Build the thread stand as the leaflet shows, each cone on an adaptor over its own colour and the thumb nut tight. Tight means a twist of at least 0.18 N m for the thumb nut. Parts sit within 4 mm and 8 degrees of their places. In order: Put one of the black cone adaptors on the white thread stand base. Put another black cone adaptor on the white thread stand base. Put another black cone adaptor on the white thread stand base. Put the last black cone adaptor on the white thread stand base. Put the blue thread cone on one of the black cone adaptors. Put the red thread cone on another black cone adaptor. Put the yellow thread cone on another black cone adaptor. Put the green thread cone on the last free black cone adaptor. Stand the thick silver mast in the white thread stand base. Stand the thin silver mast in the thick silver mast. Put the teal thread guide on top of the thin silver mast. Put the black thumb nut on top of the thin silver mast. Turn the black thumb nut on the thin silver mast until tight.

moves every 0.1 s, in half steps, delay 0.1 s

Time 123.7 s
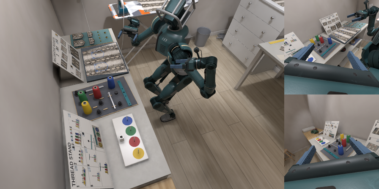C552 R471697530474508404403495525110e483759616 L552685453410533530542538583110e620738445

hold
R500496500 L500496500
R500488500e500488500 L500488500e500488500
R500478500e503478501 L500478500e501478502
R500468500e503468501 L500468500e501468502
R500458500e497458499 L500460500e499460498
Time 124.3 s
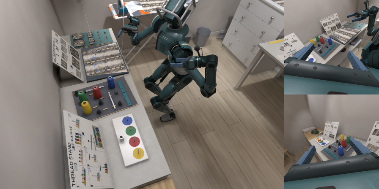C552 R471692530474508404403495525110e483754616 L552680453410533530542538583110e620734445

R500450500e492450497 L500450500e498452494
R500452500e495452498 L500450500e500452496
R500454500e497456499 L500454500e499454498
R500458500e500458500 L500458500e500458500
R500460500e500460500 L500460500e500460500
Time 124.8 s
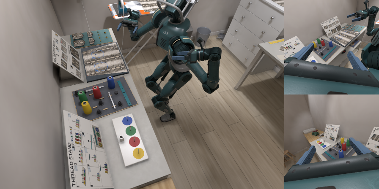C552 R471680530474508404403495525110e482744616 L552668453410533530542538583110e619723444

R500462500e503462501 L500462500e501462502
R500458500e500458500 L500458500e500458500
R500460500e500460500 L500460500e501460502
R500462500e500462500 L500460500e500460500
R500460500e500460500 L500460500e500460500
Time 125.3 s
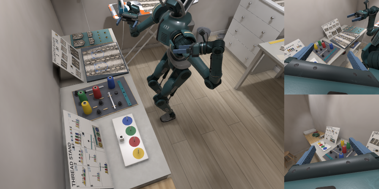C552 R471669530474508404403495525110e482732616 L552657453410533530542538583110e619711444

R500460500e500460500 L500460500e500460500
R500462500e502462499 L500462500e501462502
R500462500e502462499 L500462500e501462502
R500460500e500460500 L500460500e500460500
R500460500e501460502 L500460500e500462500
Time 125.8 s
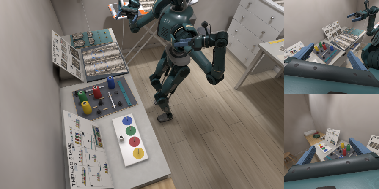C552 R471658530474508404403495525110e482721616 L552645453410533530542538583110e620700444

R500462500e503460501 L500462500e501462502
R500468500e508466503 L500468500e500468506
R500476500e509476505 L500478500e501476508
R500488500e505488502 L500490500
L500496500
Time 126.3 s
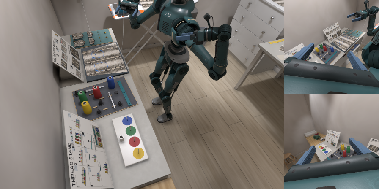C552 R471649530474508404403495525110e484711616 L552637453410533530542538583110e620691445

hold
hold
hold
B501501501
B502504504
B505508509
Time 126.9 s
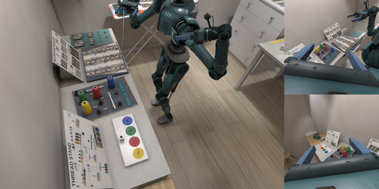C552 R471649530474508404403495525110e483711616 L552637452410533530541538583110e620691445

B508512513
B510515517
B511519521
B513523524
B516526527
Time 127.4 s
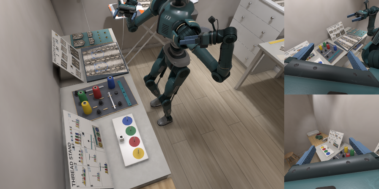C552 R470649514481508402402495519110e478711603 L556637442409533524536538585110e624691440

B518528531
B519530534
B519533536
B520535538
B522536539
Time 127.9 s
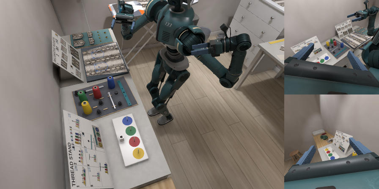C552 R472649483493508401400495506110e469711573 L566637422406533512525538589110e633691429

B523537541
B523538541
B522539542
B522539542
B522538541
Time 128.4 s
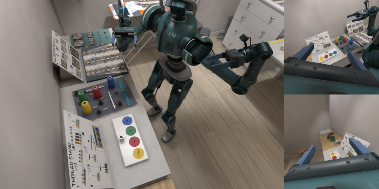C552 R481649440511508401401495489110e462711525 L585637397406533495509538592110e651691415

B522537539
B521535538
B520533537
B519531535
B518529532
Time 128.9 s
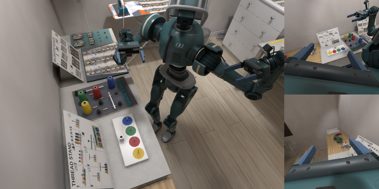C552 R494649407525508404403495474110e462711488 L603637379407533482495538592110e666691406

B516527529
B514524525
B513520522
R499500503 B511516518
B508513514
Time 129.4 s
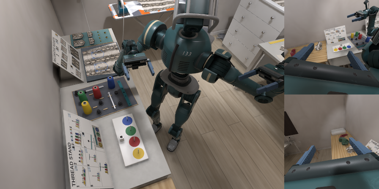C552 R504649387534508406406495466110e465711467 L615637369409532474487538592110e674691402

B505509510
B503505506
hold
hold
hold
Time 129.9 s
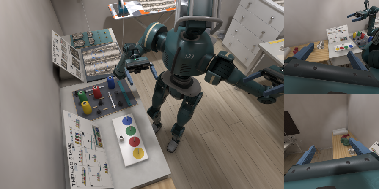C552 R507649382536508407407495464110e467711459 L619637367410533471485538591110e678691401

hold
hold
hold
hold
R490506506505504502500
R477516513512508504500
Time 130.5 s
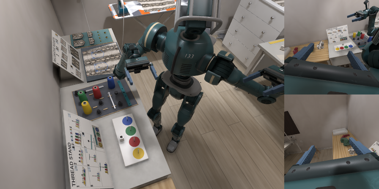C552 R507649382536508407407495464110e467711459 L619637367410533471485538591110e678690401

R458536525522512506500
R443558536532516509460
R434576546539520510460
R431590553540522510460
R434598556542522507460
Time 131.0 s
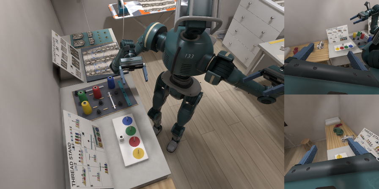C552 R495662390523533408403496475096e459708470 L619637367410533471485538591110e678691401

R439600559541522505460e496504581
R442602560541522505468e502506581
R446604558540520503500e507504583
R451606560538520502500e514502583
R456608563537520500500e517502581
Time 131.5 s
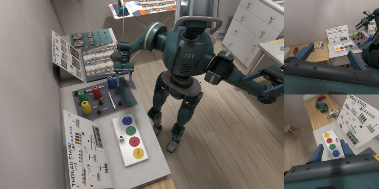C552 R478690406503566425400497493051e459709494 L619637367410533471485538591110e678690401

R462608562536518499500e522500573
R465608559535518497500
R470610555535518495500
R476612553533518496500
R480614547532516494500
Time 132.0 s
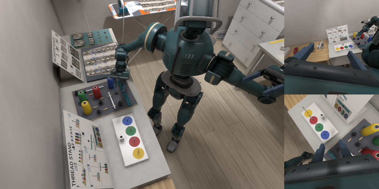C552 R468724425494589455401499512046e467709517 L619637367410533471485538591110e678690401

R484612541529514493500
R488602530522512496500
R493588520516510498500e524518506
R496560510e520516501
R498534505504502499500
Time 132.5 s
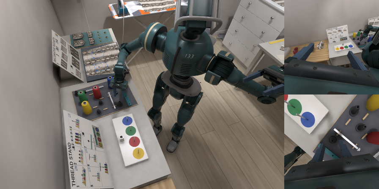C552 R464750434494597475403500523046e471712520 L619637367410533471485538591110e678690401

R501514502
hold
hold
hold
R500510500
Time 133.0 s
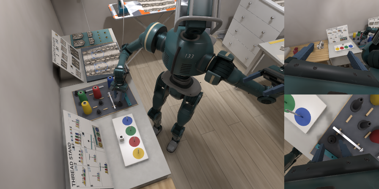C552 R464754434495597477403500523046e473713521 L619637367410533471485538591110e678690401

R503522501
R502540499
R502552495
R502552493
R499542492
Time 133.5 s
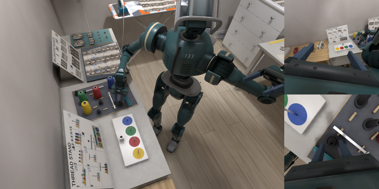C552 R465764434495597477403500523046e475714521 L619637367410533471485538591110e678690401

R498528494498500501500
R499514496
R500506500
hold
hold
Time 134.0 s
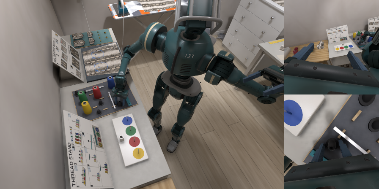C552 R465769433494597476403500523046e477716520 L619637367410533471485538591110e678690401

R500500500500500500460
R500500500500500500460
R500500500500500500460
R500500500500500500465
hold
hold
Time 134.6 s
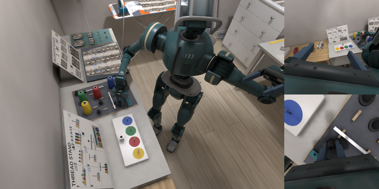C552 R465769433494597476403500523025e477716520 L619637367410533471485538591110e678690401

hold
hold
R501490497
R502478493
R500462478500498500500
R502448461500496500500
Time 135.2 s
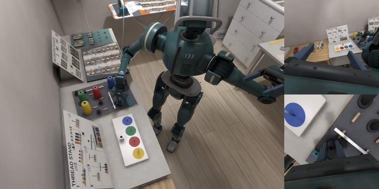C552 R465765430494597476403500523025e475716518 L619637367410533471485538591110e678690401

R505442436502494499500
R508444413502492499500e483526397
R515452397500490500500e482518384
R522462392500490500500e471494384
R530470391498492501500e469478390
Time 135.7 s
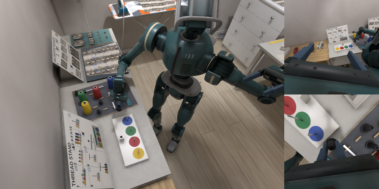C552 R467752409496597476401500516025e471720497 L619637367410533471485538591110e678691401

R537474393498492501500e476474391
R544478394498492501500e492476393
R549480397499492498500e510480395
R556484398499492498500e513472398
R562486400498492501500e522472403
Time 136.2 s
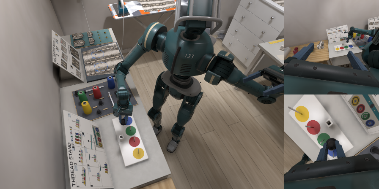C552 R481745377498597476400500507025e467712460 L619637367410533471485538591110e678690401

R567488404498492501500
R573492408497492499500
R573496417497492499500
R567500430497492499500
R551502450497494499500
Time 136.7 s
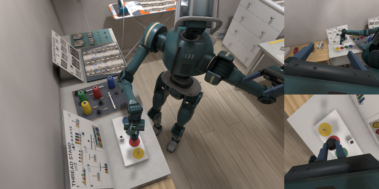C552 R498743355500597476400500500025e477707440 L619637367410533471485538591110e678690401

R531504470497496499500
R515504488
hold
hold
hold
R500506494
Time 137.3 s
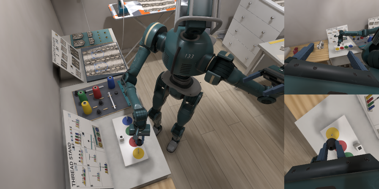C552 R504744349501597475400500498025e483704433 L619637367410533471485538591110e678690401

R500512483
R499518475
R498524468497500499500
R499526475
R499524487
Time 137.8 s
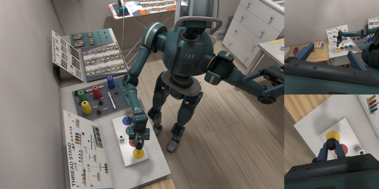C552 R504748344501597474400501498025e486703430 L619637367410533471485538591110e678690401

R500520494
R499520498
R504516500
R504510500
hold
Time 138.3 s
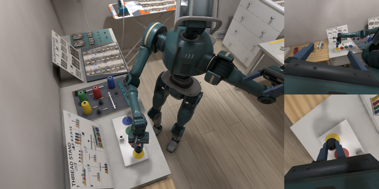C552 R503754342501597474400500498025e488703430 L619637367410533471485538591110e678691401

hold
hold
R504508500
R506520500
R506534500501498497500
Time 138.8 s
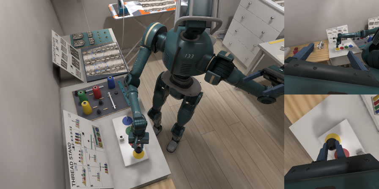C552 R503755342501596474400500498025e488703430 L619637367410533471485538591110e678691401

R508546499
R508548499
R510542498e508502499
R510534498499498496500
R510524498
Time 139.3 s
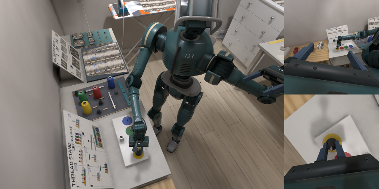C552 R503766342501597474400500498025e490705429 L618637367410533471485538591110e678690401

R510516498
R510512498
R510514498
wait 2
R508508499
R506502500499498498516
R506500500
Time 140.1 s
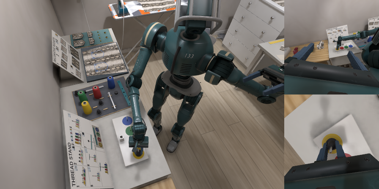C552 R503768342501596474400501497025e491705430 L619637367410533471485538591110e678691401

hold
hold
hold
R498500501
hold
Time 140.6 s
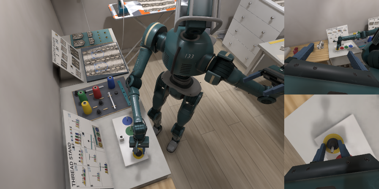C552 R504768342502596473400501496041e491705430 L619637367410533471485538591110e678690401

hold
hold
R498490501
R499476503
R497456508500502500500
R492438512500504500500
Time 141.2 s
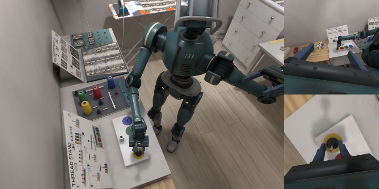C552 R503764342502596473400501496041e488705431 L619637367410533471485538591110e678690401

R472426522500510500500
R451424533500518500505
R427436548501530502500e449502540
R410452561501538502500
R403470571500540500500
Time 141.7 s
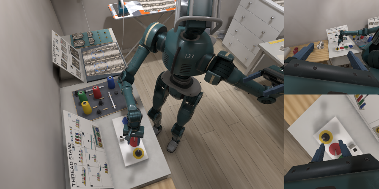C552 R493747350498596473401501511046e477704437 L619637367410533471485538591110e678690401

R402482578500542500500
R405492585501542502500
R406496589501542502500
R413502595499542503500e469516585
R419506599499542503500e471512589
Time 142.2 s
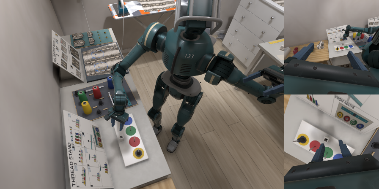C552 R466741372486596476413500549046e463706457 L619637367410532471485538591110e678691401

R424510601499544503500e462492595
R429514603499544503500e467486597
R436518609499544503500
R444520613499546503500
R450522612499548503500
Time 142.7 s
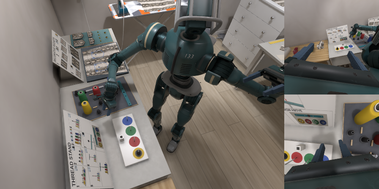C552 R446744401475595482440499580046e455706484 L619637367410533471485538591110e678690401

R456524610499548503500
R463528603499546503500
R473528588499542503500
R482522559499530503500
R489516532501518502500
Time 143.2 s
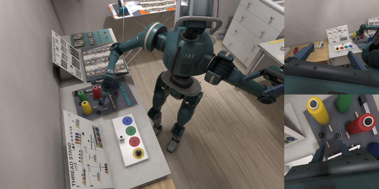C552 R435752432467594494483500599046e457701510 L619637367410533471485538591110e678691401

R495508515
R498502505500504500500
hold
hold
R496510500502498499500
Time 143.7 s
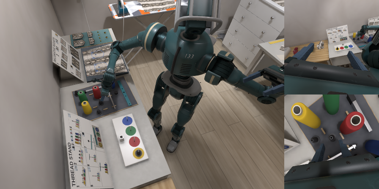C552 R434753435466594496490500599046e457701511 L619637367410533471485538591110e678691401

R491524499
R484540498
R481552497
R482550498
R484542498
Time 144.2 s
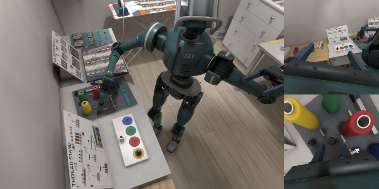C552 R430761434466594497489499599046e458703510 L619637367410533471485538591110e678690401

R488528498
R495516498
R498506501
hold
hold
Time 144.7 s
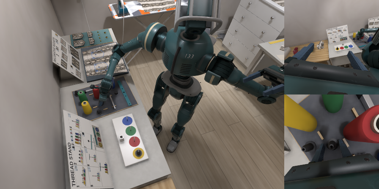C552 R428768434466594497489499599046e459706509 L619637367410533471485538591110e678690401

R500500500500498500460
R500500500500498500460
R500500500500500500460
R500500500500500500464
hold
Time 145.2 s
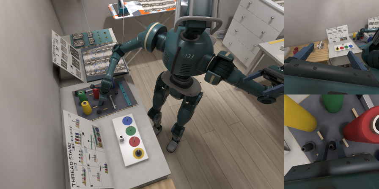C552 R428768434466594496488499599023e459705509 L619637367410533471485538591110e678690401

hold
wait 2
R501490497
R502480495
R511462485500492500500
R522444470500482500500
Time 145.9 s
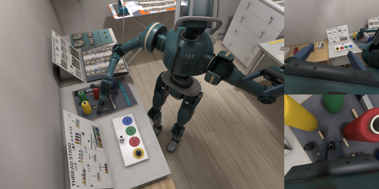C552 R428766434466594496488499599023e459705509 L619637367410533471485538591110e678690401

R540438448500472500500
R556442428500464500500
R567450420502460499500
R575460418502458499500
R582468420500456500500
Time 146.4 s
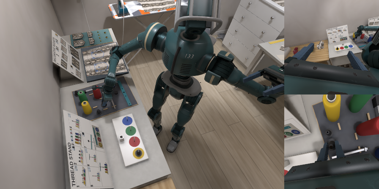C552 R443750415469594486457499590023e456706496 L619637367410533471485538591110e678690401

R586472425500456500500
R592476429500454500500
R596480432500454500500
R600484439500454500500
R601488445500454500500
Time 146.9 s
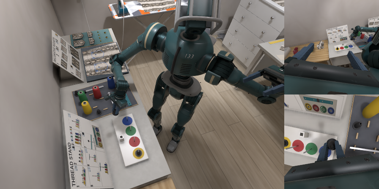C552 R465743397477594476425499566023e458709480 L619637367410533471485538591110e678690401

R592492455500456500500
R578498465499462498500
R556502478499472498500
R534504489500482500500
R515502494
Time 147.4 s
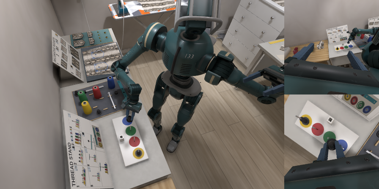C552 R489742385488594468406499533023e463710467 L619637367410533471485538591110e678690401

hold
hold
hold
R498504494499500498500
R496508484
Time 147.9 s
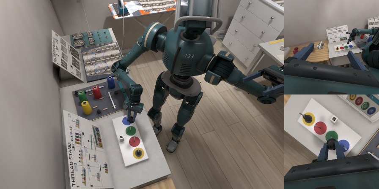C552 R490742384489594468405499531023e463711466 L619637367410533471485538591110e678690401

R495516476
R492522473497500499500
R494524479
R497522488
R499520496
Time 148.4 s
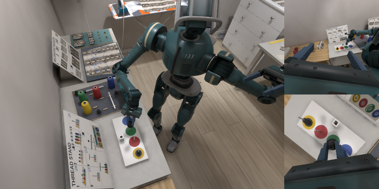C552 R488748379490594467405501531023e465711464 L619637367410533471485538591110e678690401

R499516498
R500512500
R500508500
hold
R500502500
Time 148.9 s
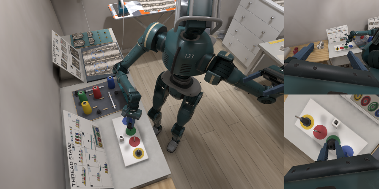C552 R488751379490594467405501531023e465712465 L619637367410533471485538591110e678690401

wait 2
R500508500
R500520500
R500534500
R502544499
R500546500501500502500
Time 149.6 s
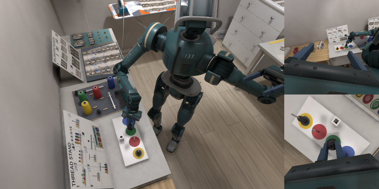C552 R488755379490594467405501531023e466713466 L619637367410533471485538591110e678691401

R500542500
R500532500
R502524499
R502516499
R500510500
